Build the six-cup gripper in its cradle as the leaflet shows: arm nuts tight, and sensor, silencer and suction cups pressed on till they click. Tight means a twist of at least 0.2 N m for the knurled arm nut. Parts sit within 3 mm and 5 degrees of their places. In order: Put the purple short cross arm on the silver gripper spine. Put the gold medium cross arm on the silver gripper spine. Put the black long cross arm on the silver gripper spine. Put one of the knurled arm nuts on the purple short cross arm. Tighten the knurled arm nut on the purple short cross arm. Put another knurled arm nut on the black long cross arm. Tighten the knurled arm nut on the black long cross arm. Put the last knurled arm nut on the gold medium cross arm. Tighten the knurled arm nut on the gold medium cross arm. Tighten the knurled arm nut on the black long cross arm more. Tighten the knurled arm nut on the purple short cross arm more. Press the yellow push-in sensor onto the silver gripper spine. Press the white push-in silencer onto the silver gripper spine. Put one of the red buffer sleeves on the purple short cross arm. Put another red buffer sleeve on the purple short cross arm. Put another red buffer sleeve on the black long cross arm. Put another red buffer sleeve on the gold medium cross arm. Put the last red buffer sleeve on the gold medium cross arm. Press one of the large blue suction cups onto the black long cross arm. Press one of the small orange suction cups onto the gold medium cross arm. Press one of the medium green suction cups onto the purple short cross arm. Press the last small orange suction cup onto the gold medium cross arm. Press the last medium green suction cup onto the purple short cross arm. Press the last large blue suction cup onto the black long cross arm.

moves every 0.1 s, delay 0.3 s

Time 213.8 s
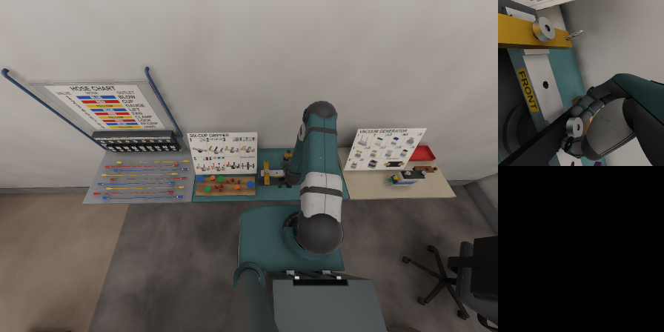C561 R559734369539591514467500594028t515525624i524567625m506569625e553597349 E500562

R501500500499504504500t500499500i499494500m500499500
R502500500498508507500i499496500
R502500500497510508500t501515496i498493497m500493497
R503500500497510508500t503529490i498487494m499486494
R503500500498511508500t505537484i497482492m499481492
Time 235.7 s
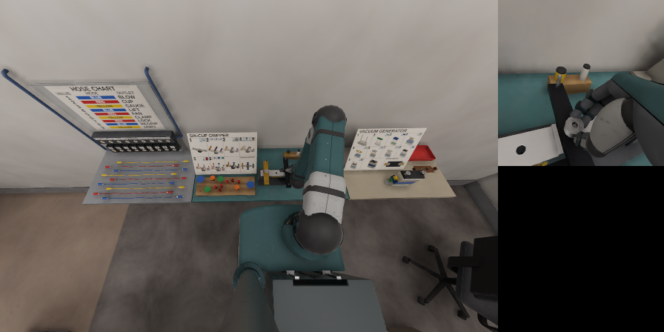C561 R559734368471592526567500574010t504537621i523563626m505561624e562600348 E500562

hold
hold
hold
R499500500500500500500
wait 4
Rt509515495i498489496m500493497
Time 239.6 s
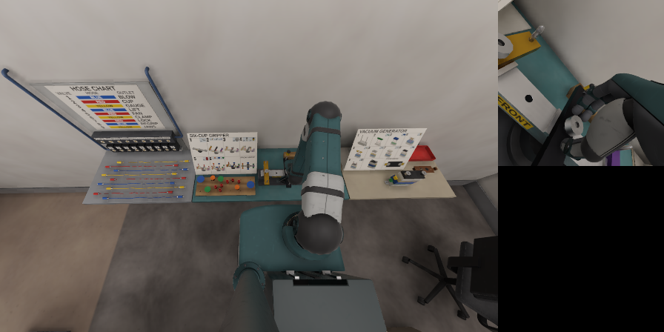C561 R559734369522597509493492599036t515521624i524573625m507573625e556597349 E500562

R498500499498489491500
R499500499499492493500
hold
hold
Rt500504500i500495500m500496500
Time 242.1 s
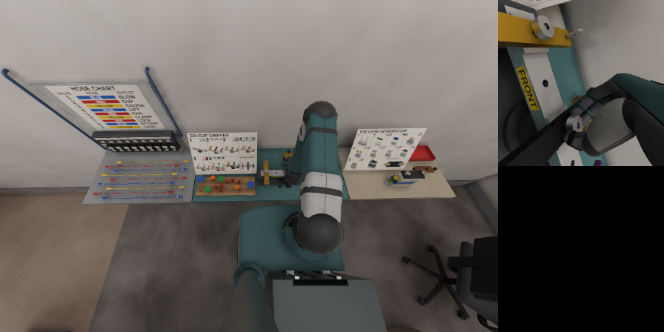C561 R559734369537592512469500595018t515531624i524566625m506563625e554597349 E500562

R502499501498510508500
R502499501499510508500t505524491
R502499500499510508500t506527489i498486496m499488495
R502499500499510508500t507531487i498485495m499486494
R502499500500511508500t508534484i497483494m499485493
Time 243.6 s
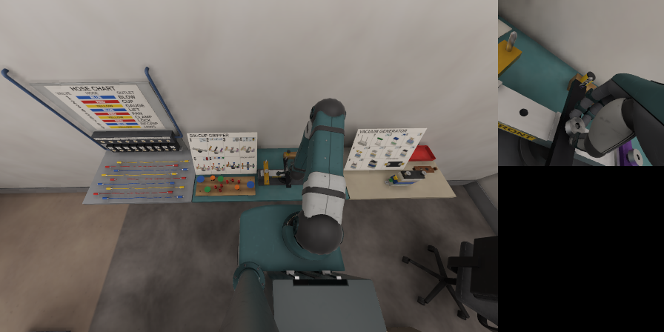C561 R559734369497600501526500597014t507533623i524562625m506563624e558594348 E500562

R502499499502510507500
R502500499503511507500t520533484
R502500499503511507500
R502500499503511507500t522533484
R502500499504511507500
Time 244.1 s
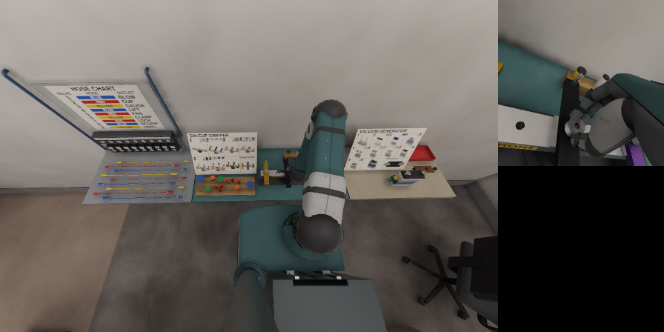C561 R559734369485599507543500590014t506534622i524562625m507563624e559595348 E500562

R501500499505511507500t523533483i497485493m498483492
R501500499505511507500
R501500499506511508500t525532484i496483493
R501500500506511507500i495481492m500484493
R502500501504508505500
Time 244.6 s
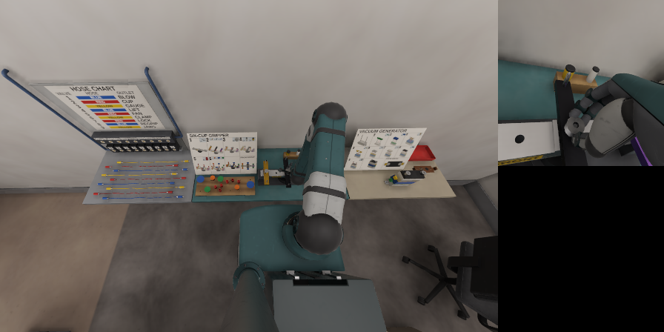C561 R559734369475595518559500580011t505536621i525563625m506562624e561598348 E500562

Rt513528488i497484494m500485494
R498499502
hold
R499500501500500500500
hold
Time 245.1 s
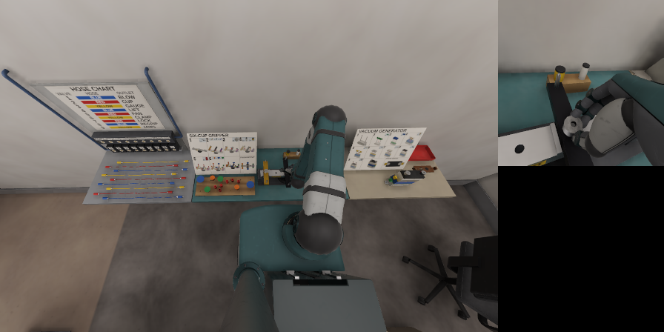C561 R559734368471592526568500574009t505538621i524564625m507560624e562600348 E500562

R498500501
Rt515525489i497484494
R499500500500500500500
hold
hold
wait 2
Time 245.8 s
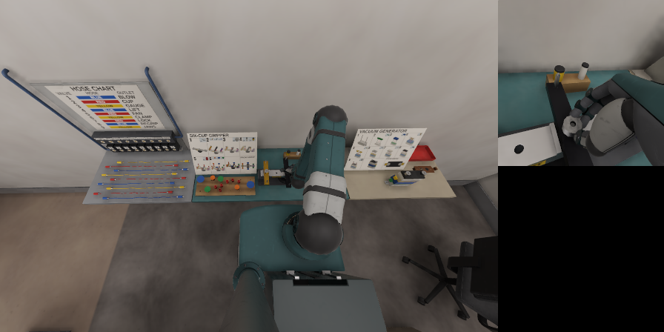C561 R560734368471592526568501573007t505539621i524564625m507560624e562600348 E500562

R499500500
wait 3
Rt510516494i498490496m499492496
Rt502503499i500498499m500499499
Rt500498500i500502500m500502500
Rt500496500i500504500m500503500
R500500500t502490501i500508500m500508500
Rt507484503i499510500m500512501
Rt510484503i499504500m500509501
Rt507492502
Rt504498501
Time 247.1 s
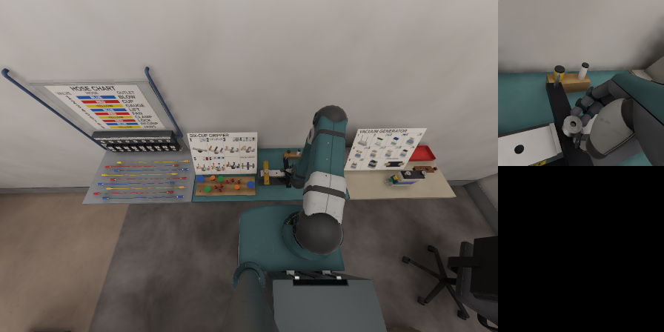C561 R560734368471592526568501573021t506532621i525570625m507566624e563600348 E500562

hold
hold
hold
R500496500
R499485502500499499500
R501479503500496496500
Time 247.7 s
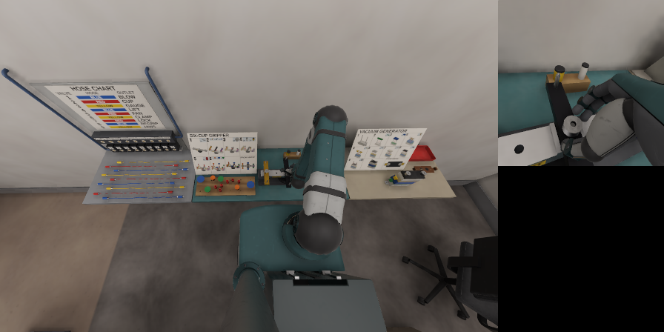C561 R560734368471592526568501573037t514521624i524573625m507573625e563600348 E500562

R506482502499492492500
R511488501497490489500
R515493502496489487500
R517497502496488487500
R517498502496488487500
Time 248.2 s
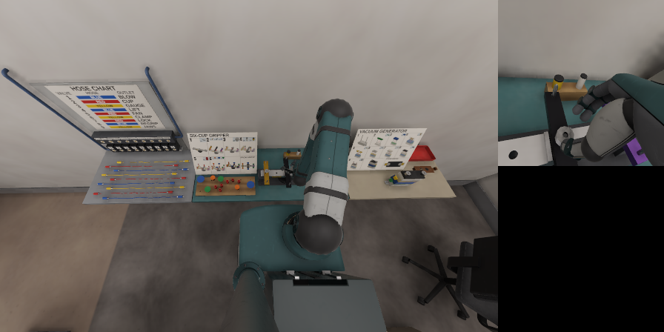C561 R563726369479595522560495580037t514521624i524573625m507573625e564591346 E500562

R518499501496488487500
R518500501496488487500
R518501501495488487500
R518501500495488487500
R518500501495488487500
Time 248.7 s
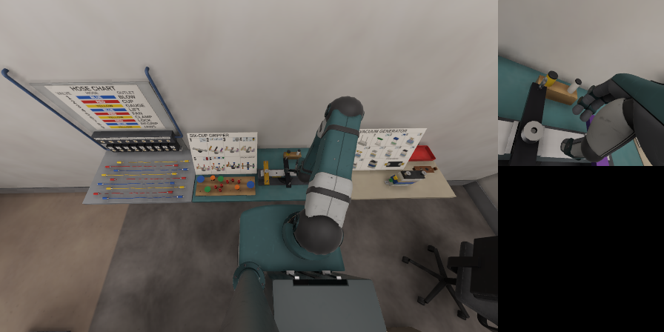C561 R573725369500599512539489592037t514521624i524573625m507573625e568588343 E500562

R518500501495488487500
R518501500495488487500
R518502500495488487500
R518504501495488487500
R517507500495489488500
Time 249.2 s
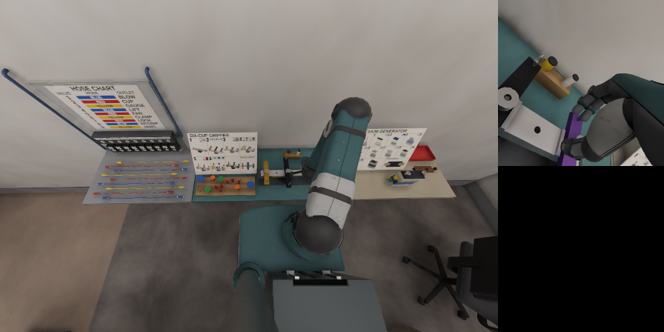C561 R583726369523597504515492599037t514521624i524573625m507573625e572588342 E500562

R515511500495490490500
R509519500497494494500
R504520500499497497500
R501512499m500500501
hold
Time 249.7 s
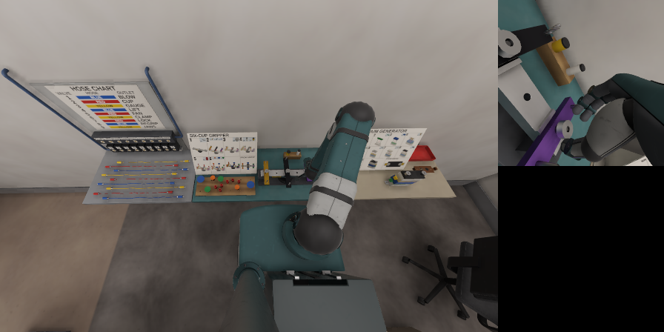C561 R592731369540591502495500600037t514521624i524573625m507573625e576593341 E500562

hold
Rt501504500i500498500m499496500
R500500499t501505500i500496501m500495500
Rt500505500m500494500
Rt500504500i500496500m500495500
Rt500504500i500493500m500494500
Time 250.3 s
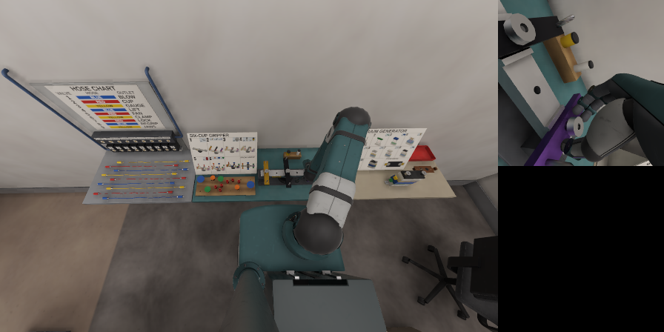C561 R592734369542591502494500600033t515523624i524572625m506570625e576596342 E500562

R500501500500501501500t500504500m500500499
R500500500500504504500t500504500i500494500
R501500499499508508500t500500499i500497499m500498499
R502500500499510509500t502513496i499492497m499490497
R502500500500510509500t503526490i498485494m499483494
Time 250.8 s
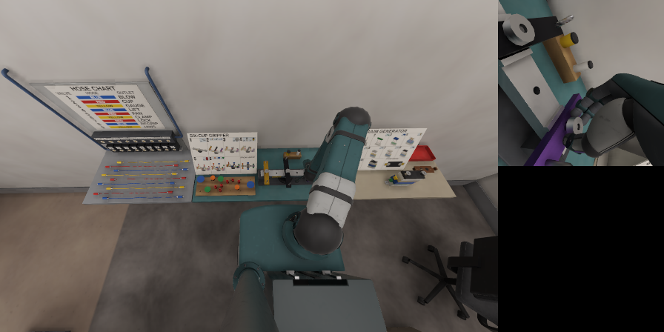C561 R592734369540591502496499600022t515529624i524566626m507566626e577596342 E500562

R501499499501510508500t505534485i497480493m499481492
R501499499501511508500
R501499499501511508500
R501499499502511508500
R502499499502511507500i497483493
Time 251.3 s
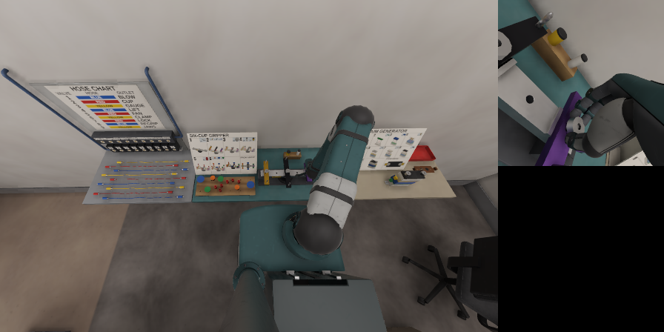C561 R592734369525597497514500599017t513531623i524563625m506564625e578594340 E500562

R502499499502510507500t510534484
R502499499502510507500
R502499498502511507500
R502499498503511507500
R502499499503511507500t513533485
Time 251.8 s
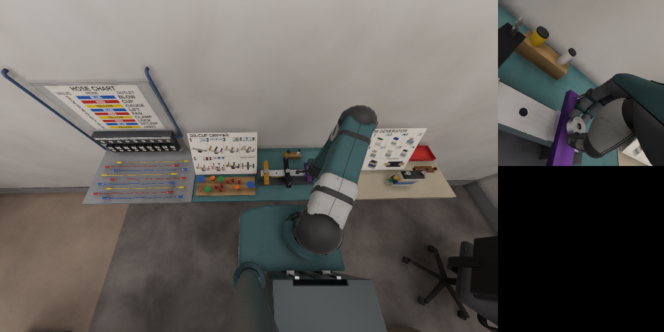C561 R592734369511599497533500595016t510531623i524562625m507564625e579593340 E500562

R502499498503511507500
R502499498503511506500t515533485m499481492
R502499498504511506500
R502499498504511506500
R502500498504511506500
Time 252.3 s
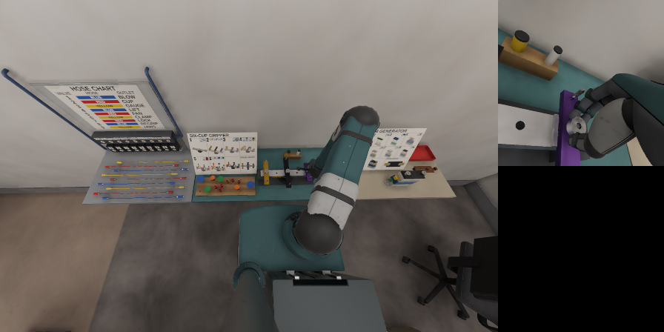C561 R592734369498600501550500586016t509532623i525562625m507565625e580593339 E500562

R502500497504511506500
R502500497505511506500
R501500497505511506500
R501500497506511506500
R502500497506511506500t511533484m497479490
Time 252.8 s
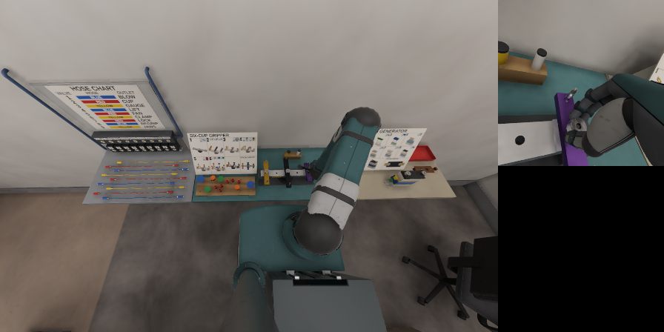C561 R592734369488599510566500575016t515532624i524561625m508565625e581594339 E500562

R502500496506511506500
R502500496507511506500
R502501496508511506500
R502501496507511506500
R502500496505507504500
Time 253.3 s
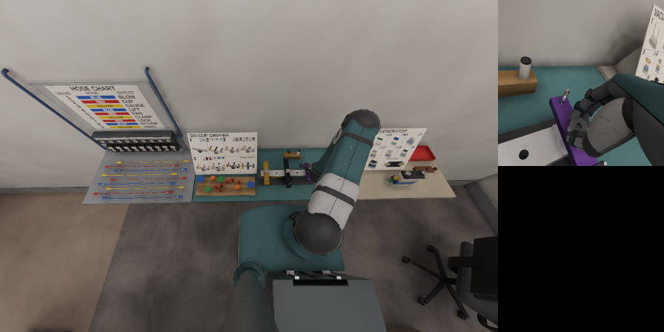C561 R592734369482595524579500562016t514532623i525560625m509566625e583597338 E500562

R502500497
hold
Rt513533484i496486494m496477490
R500500499500500500500
hold
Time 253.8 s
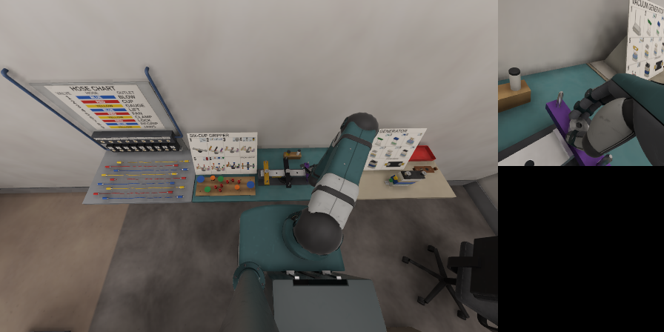C561 R592734369480592534585499553016t514532623i525560625m509566625e583599339 E500562

R501500499
hold
Rt512529487i498488495m497480491
Rt505512496i499495498m498491497
Rt500499500i500501500m500501500
Rt500497500i500503500m501502500
Rt501496500i500504500m501504500
Rt502488500i500511500m500509500
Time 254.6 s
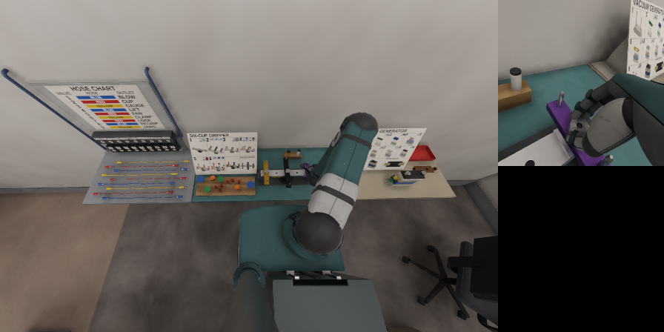C561 R592734370480592534585499553017t513532623i524561625m508567625e583599339 E500562

Rt502489501i500513500m498509500
Rt501493501i500509500m498503500
Ri500502501m498498500
Ri500499500
hold
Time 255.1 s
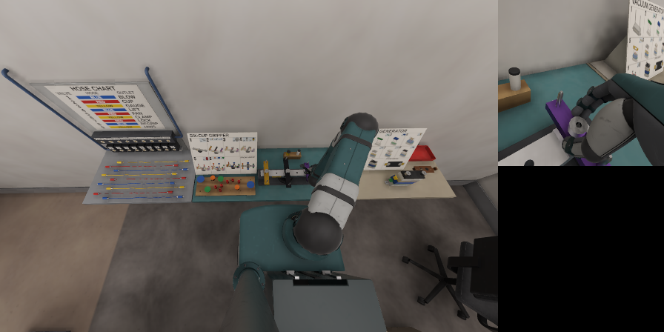C561 R592734369479592534585499553040t515520624i524574625m508577625e583599339 E500562

Ri500499500
R500499500
R500490499
R500478500499500500500
R496470507498496498500
R490470515496490496500
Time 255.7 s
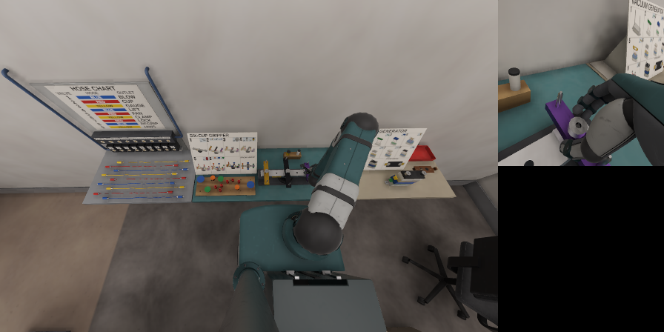C561 R592732369480592534585499553040t515519624i524574625m506574625e583597338 E500562

R486480522495486495500
R483492528494484494500
R481500530494484494500
R480504530495484494500
R480506529495484493500
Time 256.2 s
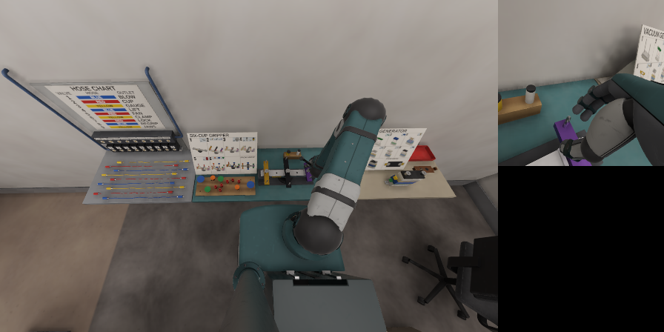C561 R587721378481595523574498568039t515519624i524574625m506574625e576584339 E500562

R480506530495483493500
R479507531496483493500
R479508531496484493500
R479509531496484493500
R479509531496484493500
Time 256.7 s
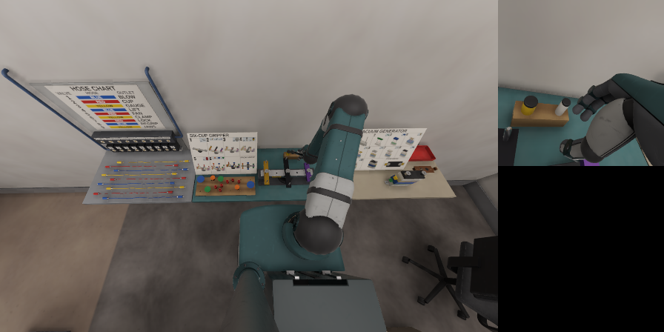C561 R577724393488599509549498587039t515519624i524574625m506574625e566587344 E500562

R480510527497486494500
R484509522498488495500
R490506513499493497500
hold
hold
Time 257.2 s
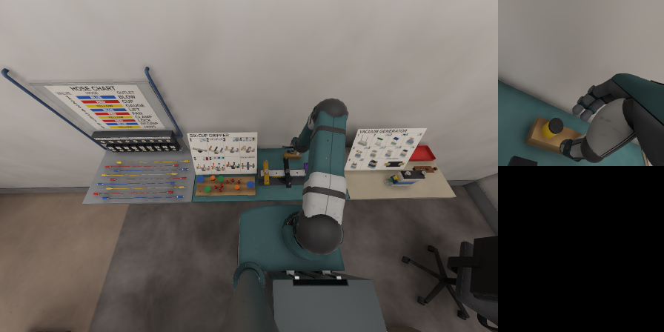C561 R567729408499600500523500597039t515519624i524574625m506574625e558595348 E500562

R500499500500500500500
hold
R500501500
R500511500
R499524500
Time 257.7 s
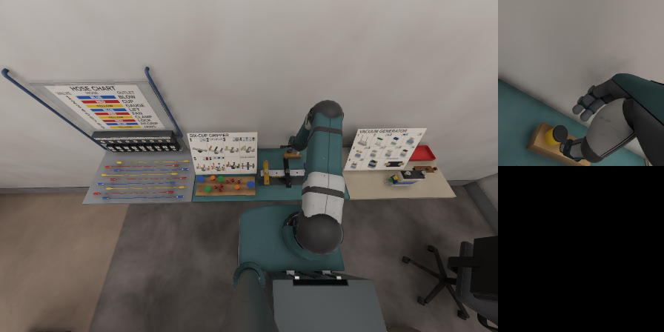C561 R566730409500600500521500598039t515519624i524574625m506574625e557595348 E500562

R499529500
R500527500
R500517499
hold
hold
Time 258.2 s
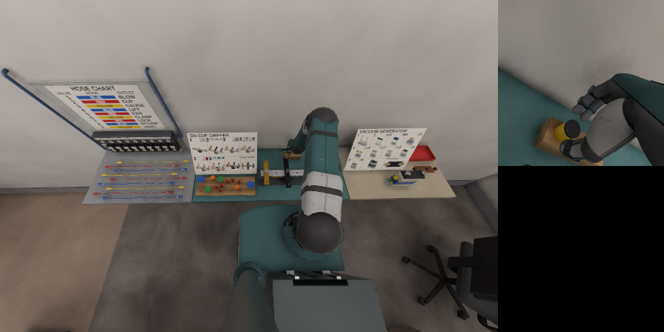C561 R566741409500600500521500598039t515519624i524574625m506574625e558606349 E500562

R500500500t500504500i500496500m500496500
Rt500512500i500488500m500488500
Rt500512500i500488500m500488500
Rt500505500i500497500m500498500
Rt501506499i499497499m500498499
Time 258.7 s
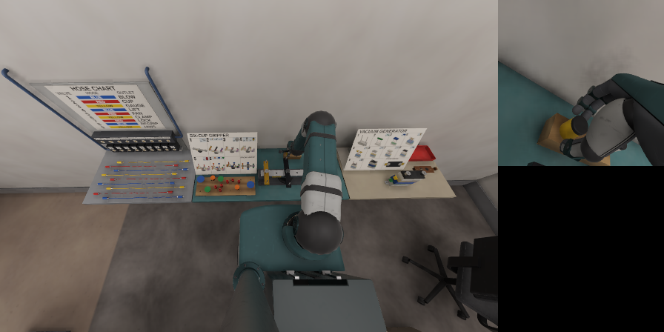C561 R566743409500600500521500598031t515523624i524569626m506569626e558608349 E500562

Rt501513496i499494498m500494497
Rt502517494i499491497m499490496
Rt501512496i499493498m500493497
R500499500t501512496i499492497m500492497
R500490499i499492498
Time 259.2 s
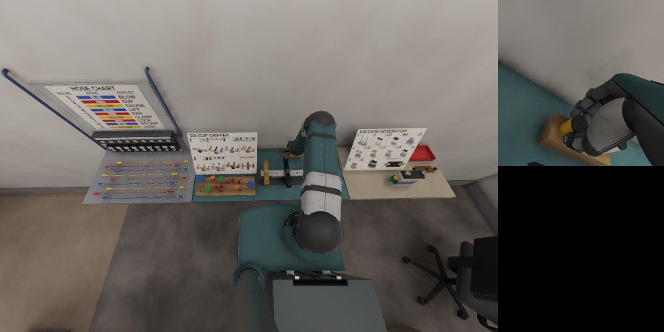C561 R566743409500600500521500598019t515531624i524564625m506565625e558608349 E500562

R501477497
R504472484500501500500
R508474466500503500500t501515496
R511480455500505500500t501517495i498492497m499492497
R512485450500505500500t501519494i498491497m499491497
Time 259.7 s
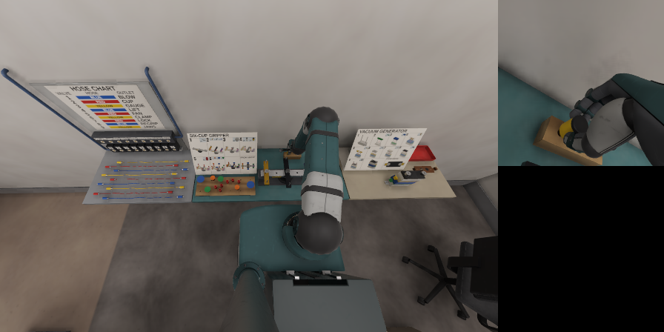C561 R567735406500600500521500598018t515530624i524563625m507564625e558599348 E500562

R513489448499506500500t501520494i498490497m499490497
R513492448499506500500
R511497454499506500500m500490496
R510502462500505500500
R506503477500503500500t501518494i499491497m500491496
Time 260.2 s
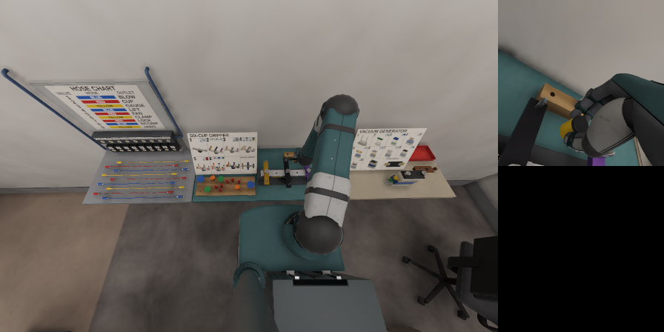C561 R573727380500600500531500595018t515530624i524563625m506563625e565586344 E500562

Rt501513496i499493498m500493497
R501501499499500500500
R501500500
hold
R501505499
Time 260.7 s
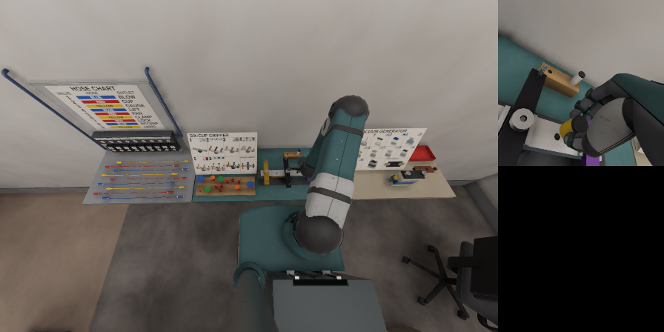C561 R575727369500600500536500593018t515530624i524563625m506563625e569587343 E500562

R500511499
R500514500
R500514501
R500515500
R500516499
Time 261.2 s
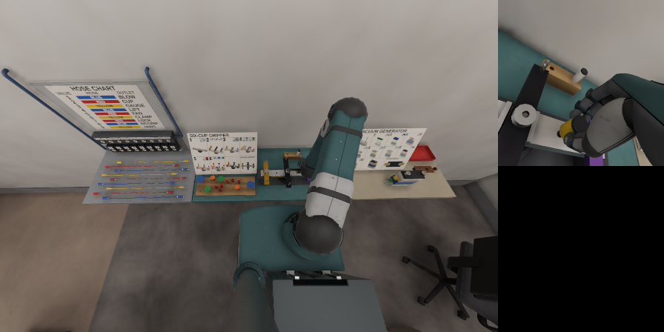C561 R575731369500600500536500593018t515530624i524563625m506563625e570590343 E500562

R500512500
Rt502516496i499493498m500493498
Rt502518494i498492497m500492497
R500507499t502520494i498491497m500491497
R500500501500500500500
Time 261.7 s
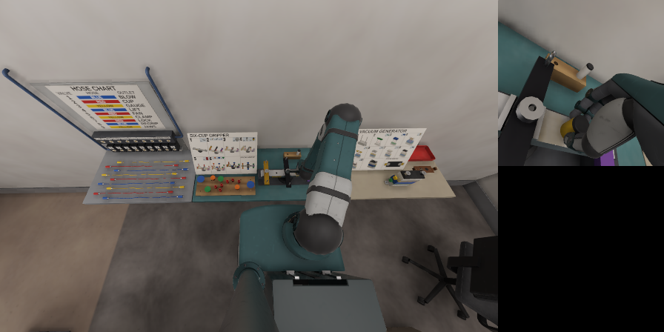C561 R576736370500600501536499593018t515530624i524562625m506563624e570595345 E500562

hold
hold
hold
R500500500
hold
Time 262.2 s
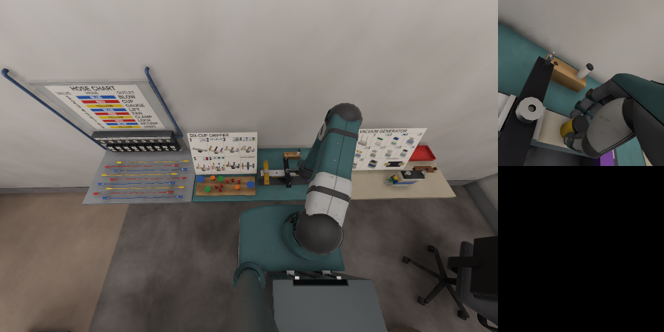C561 R575735370500600501536499593018t515530624i524562625m506563625e570595345 E500562

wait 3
Rt501511497i499495499m500495498
Rt500501500i500499500m500499500
Rt500498500i500502500m500502500
Rt500496500i500504500m500504500
Rt500493500i500508500m500508500
Rt500493500i500507500m500508500
Rt500496500m500504500
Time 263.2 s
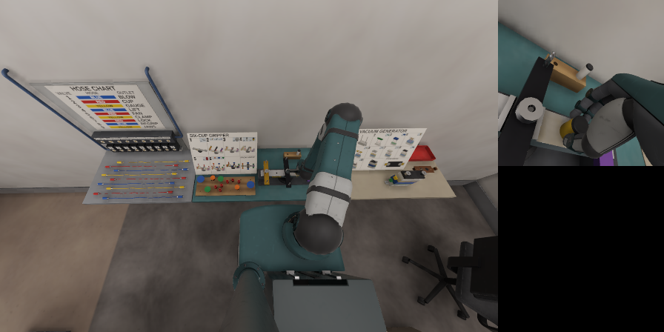C561 R575735369500600501536499593023t515527624i524565625m506565625e570595344 E500562

Rm500501500
R500497500
R500489499
R500481500
R501473503
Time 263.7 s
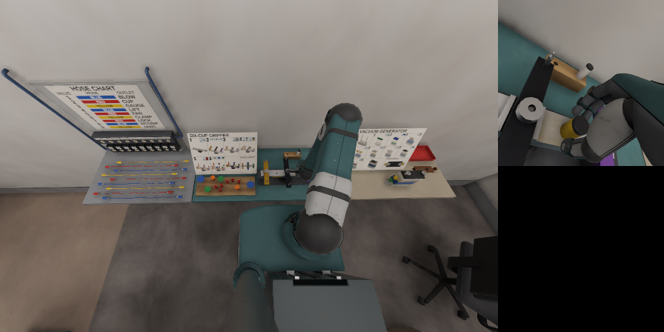C561 R575735369500600501536499593036t515521624i524572625m506572625e570594344 E500562

R502474513
R506484532499499500500
R509495546499498500500
R510502551
R510506551500499500500
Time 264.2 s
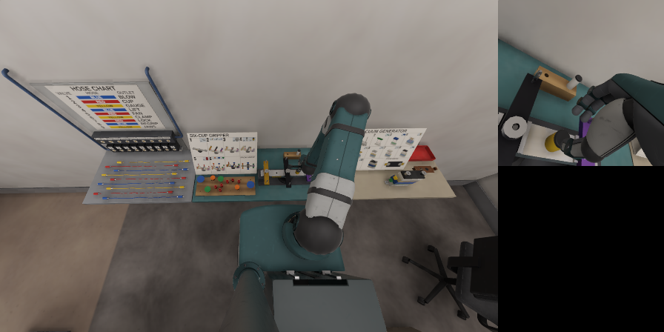C561 R577724376500600500535500594036t515521624i524572625m506572625e568583342 E500562

R510507550501498500500
R509508545
R508509538
R505508527
R502504512
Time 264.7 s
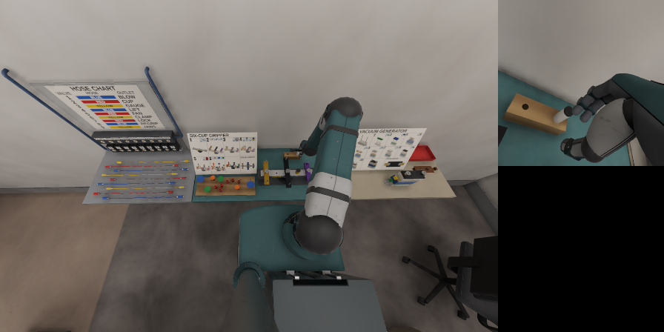C561 R582727403500600500532500595036t515521624i524572625m506572625e567592345 E500562

hold
hold
hold
hold
hold
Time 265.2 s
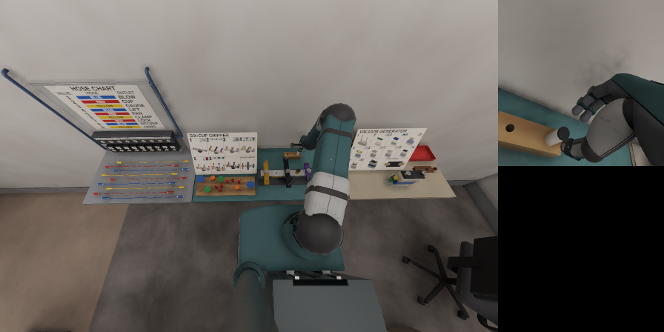C561 R584729410500600500532500595036t515521624i524572625m506572625e567597346 E500562

hold
R501500500
hold
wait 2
R499514499
R499527499
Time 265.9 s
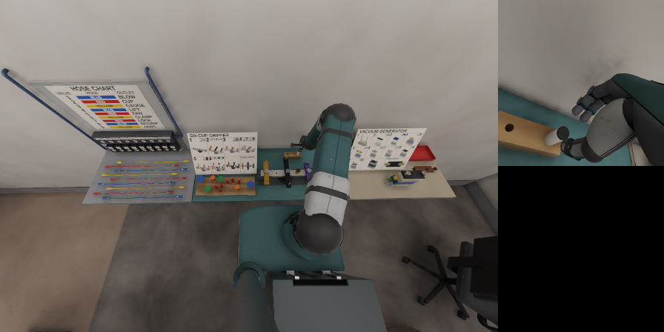C561 R584729410500600500532500595036t515521624i524572625m506572625e567597346 E500562

R500530500
R500525500
R500514500
R500504500
hold
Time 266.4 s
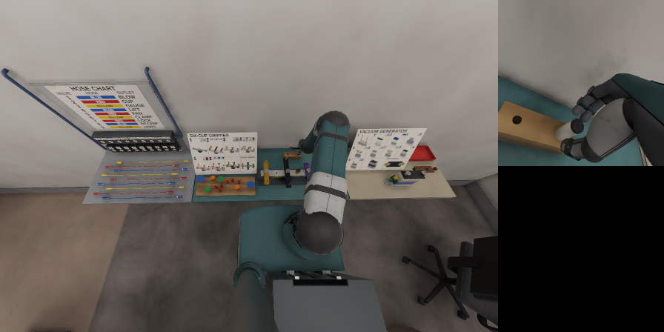C561 R584741409500600500532500595036t515521624i524572625m506572625e567607347 E500562

hold
Rt501512500i500489500m500489500
R500500500
Rt500512500i500488500m500488500
Rt500503500i500495500m500495500
Rt500501499i500499499m500499499
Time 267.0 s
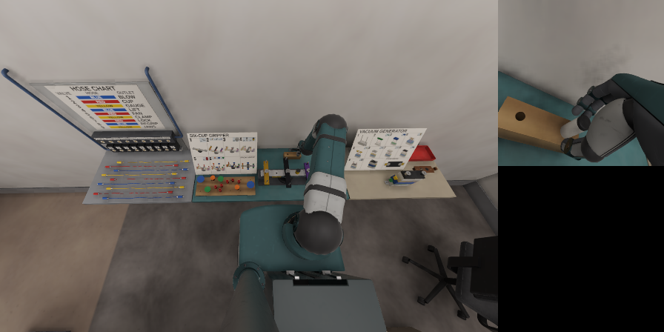C561 R584742409500600500532500595025t515526624i524566626m506567625e567609347 E500562

Rt501509496i499497498m500496497
Rt502518494i498493497m500493496
Rt502519493i498492497m499492496
Ri498491497m499491496
Rt501517494
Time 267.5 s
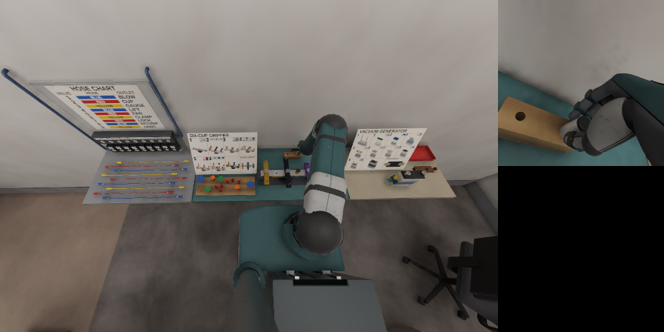C561 R584742409500600500532500595013t516532624i524560625m506561625e567609347 E500562

R500493500
R499480499t500510497i499494498m500494498
R495469494499499500500
R488462486499498500500
R479466475500497500500t501513496i499493498m500493497
